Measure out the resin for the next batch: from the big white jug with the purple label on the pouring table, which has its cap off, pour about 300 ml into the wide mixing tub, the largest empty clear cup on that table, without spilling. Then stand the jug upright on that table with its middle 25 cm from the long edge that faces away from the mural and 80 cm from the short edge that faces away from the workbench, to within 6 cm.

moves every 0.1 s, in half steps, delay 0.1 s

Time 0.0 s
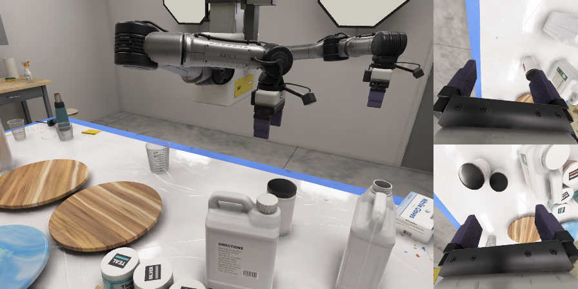C524 R534567425500600500452500412094e453514424 L631561474500600500452500412094e626526555

hold
B500500497
B500500490
B500500479
B500500468
B500501458
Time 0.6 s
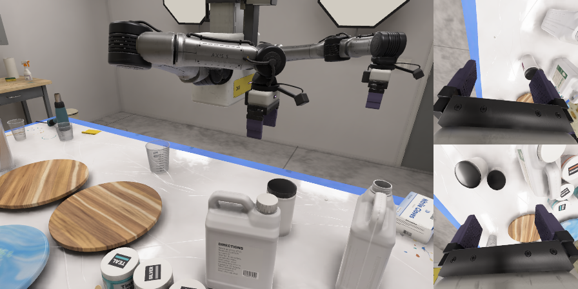C524 R528567424500600500448500415094e449514426 L627561469500600500448500414094e625526551

B500501450
B500501442
B500501435
B500501429
B500501425
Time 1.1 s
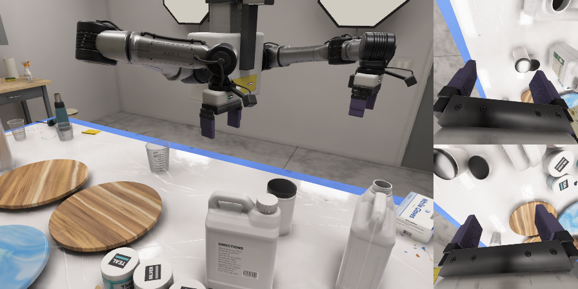C524 R499567424500600500431500428094e423514441 L605561447500600500431500427094e621526529

B499501422
B499501421
B500501421
B500501423
B499501426
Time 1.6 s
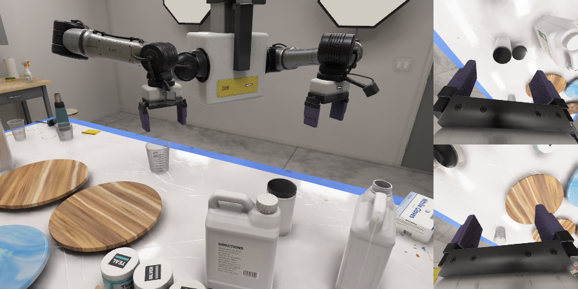C524 R460567435500600500413500451094e392515473 L568561425500600500413500451094e608526500

B499501430
B500501435
B500500442
B499500451
B500501460
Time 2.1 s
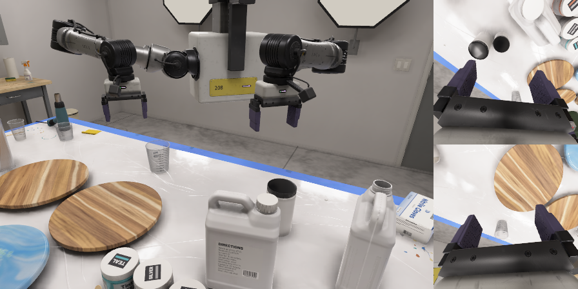C524 R431567452500600500404500474094e374515507 L533561416500600500404500474094e589526478

B500501470
B499500480
B500500490
hold
hold
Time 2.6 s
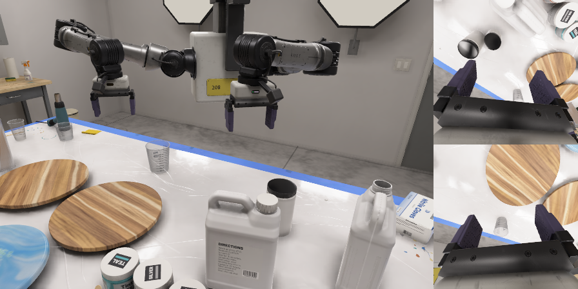C524 R422567460500600500402500482094e369514522 L521561416500600500402500482094e580526471

hold
hold
hold
L510498498497502493460
L521496497493504485460
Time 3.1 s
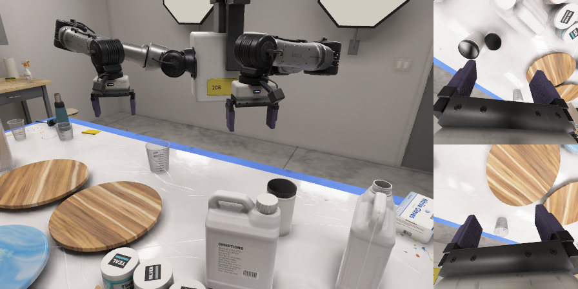C524 R422567459500600500402500482094e369514521 L521561415501600500402501482094e580526471

L530488499490506478460
L537480499488508473500
L537472499489510470500
L537468499490512469500
L536466501490512469500
